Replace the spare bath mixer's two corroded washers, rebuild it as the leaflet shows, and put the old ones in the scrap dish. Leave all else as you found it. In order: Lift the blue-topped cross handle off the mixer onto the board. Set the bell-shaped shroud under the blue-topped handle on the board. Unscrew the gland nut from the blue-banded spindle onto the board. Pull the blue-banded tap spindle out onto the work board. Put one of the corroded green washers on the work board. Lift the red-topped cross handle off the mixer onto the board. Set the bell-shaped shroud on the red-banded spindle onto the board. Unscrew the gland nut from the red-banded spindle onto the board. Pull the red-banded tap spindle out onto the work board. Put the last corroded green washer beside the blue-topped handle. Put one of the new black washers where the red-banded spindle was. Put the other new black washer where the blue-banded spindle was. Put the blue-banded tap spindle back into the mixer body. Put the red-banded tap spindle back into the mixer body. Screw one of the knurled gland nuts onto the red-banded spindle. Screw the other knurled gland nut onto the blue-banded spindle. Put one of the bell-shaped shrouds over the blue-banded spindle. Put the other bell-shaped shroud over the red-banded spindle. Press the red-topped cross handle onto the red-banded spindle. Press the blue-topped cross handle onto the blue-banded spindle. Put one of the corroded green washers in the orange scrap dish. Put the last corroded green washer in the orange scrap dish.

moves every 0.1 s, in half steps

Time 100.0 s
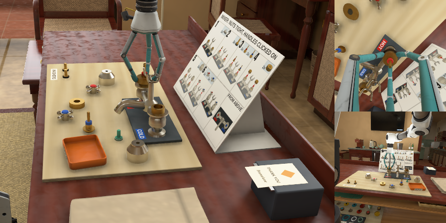C527 R488628560501600500592499539040t500473699i523513699m477513699e429540494

hold
R497500502
Rt500510498i487492496m515494496
Rt500503499i496497499m505498499
R497500502500508500500t500499500i501500500m499500500
R497500502500546500500t500499500i501501500m499501500
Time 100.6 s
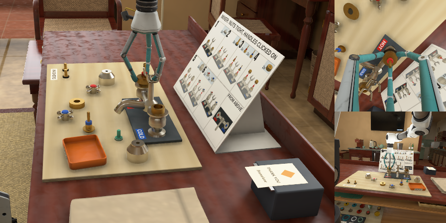C527 R488628560500600500593500538042t500472699i524513699m476514699e429540494

R497500502500590500500t500498500i502501500m499501500e497512502
R497502500500620500500t500498500i502502500m498501500
R497502500500630500500t500497500i502502500m498500500
R497500500500634500500t500499500i502501500m498500500
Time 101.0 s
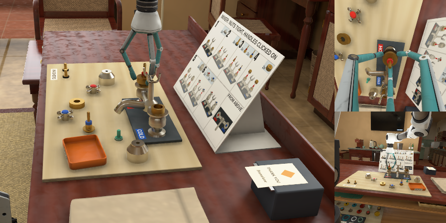C527 R488628560500600500597500475048t500470699i526515699m474515699e429542494

R497500500500634500500t500499500i502501500
R497500500500634500500t500499500
R498500501500634500500
R497500502499634498500
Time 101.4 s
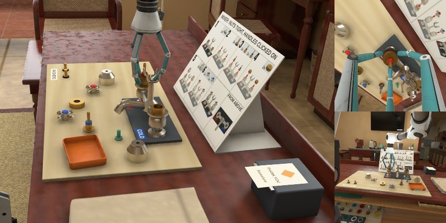C527 R488628560500600500547500412051t500468699i528516699m473516699e428543495

R497500502499634498500
R497500502499634498500m499501500
R497500500502634499500
R497500500500634500500
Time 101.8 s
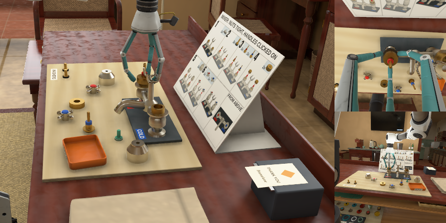C527 R488628560500600500466500406052t500468699i528516699m472516699e428544495

R497500500500634500500e493516505
R497502500500634500500i501502500
R497502502500634500500
R497500502499634498500
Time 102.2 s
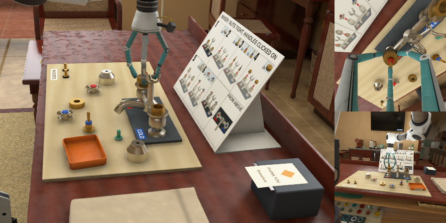C527 R488628560500600500408500461052t500468699i528516699m472516699e427547495

R498500501499634498500
R498500501499634498500
R497500500500634500500
R497500500500634500500
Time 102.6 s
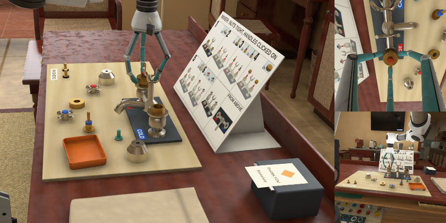C527 R488628560500600500409500542052t500468699i528516699m472516699e426549495

R496500501500626500500t500502500i498499500m502499500
R497500502500588500500t500504500i496498500m504498500
hold
Rt500504500i496498500m504498500
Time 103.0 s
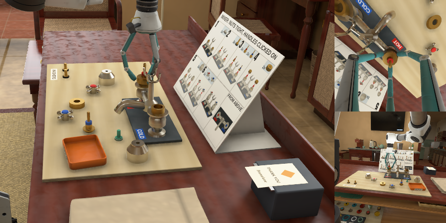C527 R488628560500600500448500585046t500471699i525515699m475515699e425550496

Rt500499500i496497500m504498500
Ri500499500m504498500
Rt500501500i499499500m501499500
Rt500508499i492496498m507496498
Rt500513497i485492495m514492495
Rt500515496i482490494m518490494
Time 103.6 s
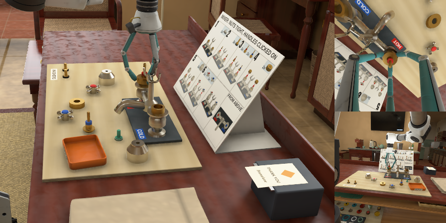C527 R488628560500600500449500586041t500472699i523513699m478513699e425550496

R497500500500476500500
R497500500500432500500
R498500501500392500500i484489495
R498500501500372500500i484488495
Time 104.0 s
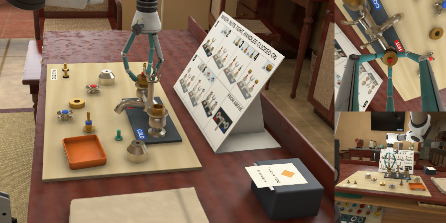C527 R488628560500600500423500564040t500473699i522514699m477512699e426549496

R497500502500368500500
R497500502500366500500
R498500501500366500500
R498500501502366499500i484487495m518492495
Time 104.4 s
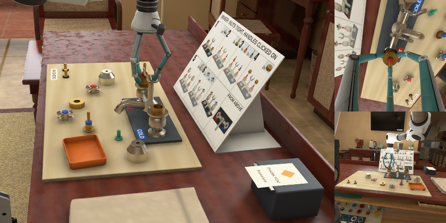C527 R488628560500600500401500486040t500473699i522514699m478513699e427547495

R498500501502366499500e502496499
R498500501500366500500
R497500502499366498500
R497500502499366498500
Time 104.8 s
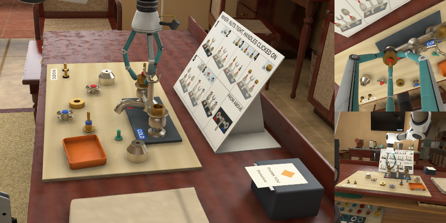C527 R488628560500600500443500418040t500473699i523514699m478514699e427545495

R498500501500366500500
R498500501500366500500
R498500501500366500500
R497500502500366500500
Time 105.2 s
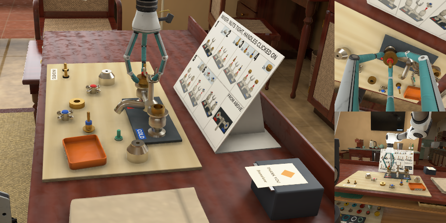C527 R488628560500600500522499403040t500473699i522514699m478514699e428543495

R497502502501366502500
R498502501501366502500
R497500502500366500500
R497500502500366500500
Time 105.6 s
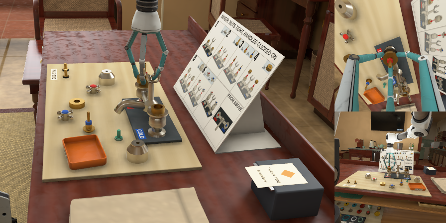C527 R488628560500600500587500451040t500473699i522514699m478514699e429542494

R497502502500364500500
R497502502500366500500
R497502502500390500500
R497502502500434500500
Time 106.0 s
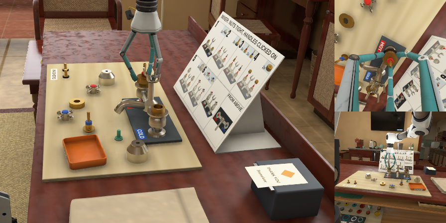C527 R488628560501600500596499528040t500473699i522514699m478514699e429540494

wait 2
Rt500512497i484489494
hold
Rt500506499i492494498m509495498
Rt500501500i500500501m501500500
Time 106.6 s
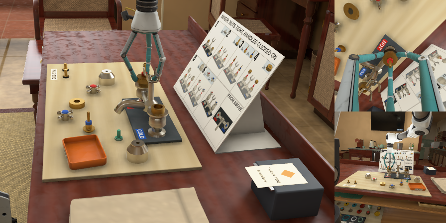C527 R488628560500600500592499539041t500473699i522514699m477514699e429540494

R497502502500526500500t500499500i501500500m499501500
R497502502500570500500t500499500i501501500m499501500
R498502501500608500500t500498500i502501500m499500500e498514504
R497500500500628500500t500497500i502502500m498500500
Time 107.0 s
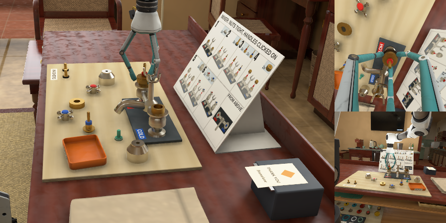C527 R488628560500600500600500495046t500471699i524515700m475516700e429541494

R497498500500632500500i502501500
R497498500500634500500t500499500
R497500500500634500500i502501500m498500500
R497502500500634500500i502501500
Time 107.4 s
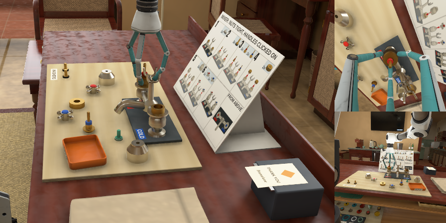C527 R488628560500600500564500423050t500469699i526516700m473516700e428543494

R498500501500634500500t500499501
R497500502499634498500i501500500
R497500502499634498500
R497500502499634498500
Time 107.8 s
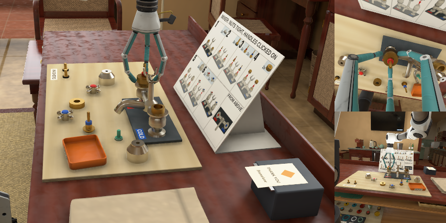C527 R488628560500600500486500401052t500468700i528516700m472516700e428544495

R497500500500634500500
R497500500500634500500
R497500500500634500500e493516505
R498502501500634500500
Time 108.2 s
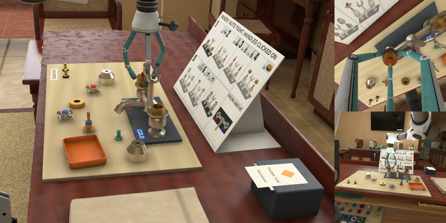C527 R488628560500600500418500443051t500468700i528515700m472516700e427546495

R497500502500634500500
R496502501499634498500i501502500
R498500501499634498500
R498500501499634498500
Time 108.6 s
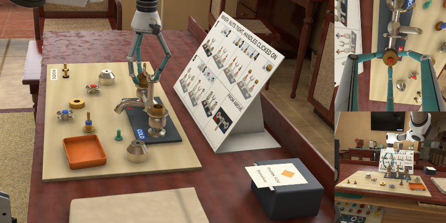C527 R488628560500600500403500523052t500468700i528516700m472516700e426548495

R497500502500634500500
R496500501500634500500
R497500500500610500500t500506500i496497500m505497500
R497500500500564500500
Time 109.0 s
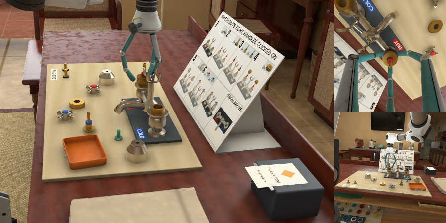C527 R488628560500600500444500583047t500471700i526515700m475515700e426550496

Rt500506500i496497500
Rt500501500i495498500m505497500
Rt500505499i495498499m505497499
Rt500510497i489494497m511493497
Rt500516495i483491494m517490494
Rt500516495i483490494m518490494
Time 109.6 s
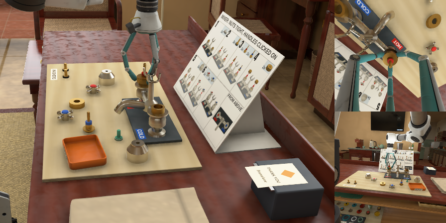C527 R488628560500600500449500586040t500473699i523513699m478513700e425550496

R497500502500476500500
R497500502500432500500
R497500502499392498500
R497500502499372498500
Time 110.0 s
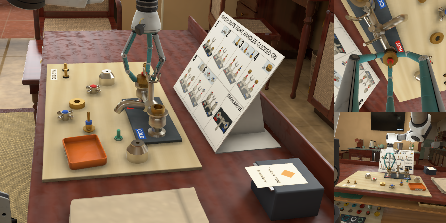C527 R488628560500600500417500555040t500473699i523514699m478513699e426549496

R497500502500368500500
R498500501500366500500
R498500501500366500500
R497500502500366500500i484488494
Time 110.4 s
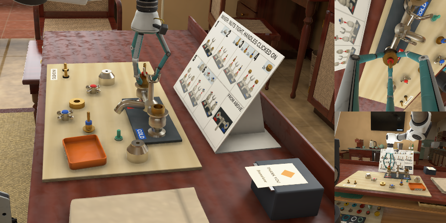C527 R488628560500600500403500476040t500474699i523514699m478513699e427547495

R497500502500366500500
R497500502500366500500e502496499
R498500501500366500500
R498500501500366500500
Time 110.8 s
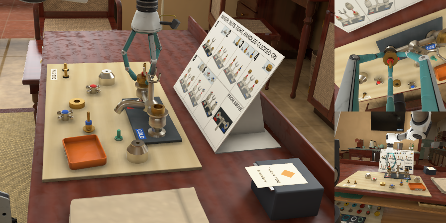C527 R488628560500600500452500412040t500474699i524514699m478514699e427545495

R498500501500366500500
R498500501502366499500
R498500501502366499500
R498500501500366500500t500513497i484487495m518489494
